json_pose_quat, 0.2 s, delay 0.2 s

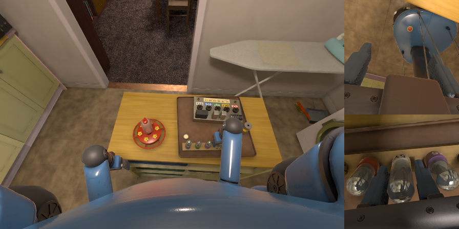R 335 -289 56, 0 0 -100, 0 100 0, 41. L 248 241 117, 0 0 -100, 0 -100 0, 94. Base. Camera 97 -7 836, 50 -5 -86, -10 -100 0
{"right": {"position": [0.335, -0.289, 0.056], "rotation": [0.001, 0.002, -1.000, 0.002], "gripper": 0.041}, "left": {"position": [0.248, 0.241, 0.117], "rotation": [0.000, -1.000, 0.000, 0.001], "gripper": 0.094}, "base": [0.000, 0.000, 0.000]}

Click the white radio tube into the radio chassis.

{"right": {"position": [0.334, -0.289, 0.056], "gripper": 0.001}}
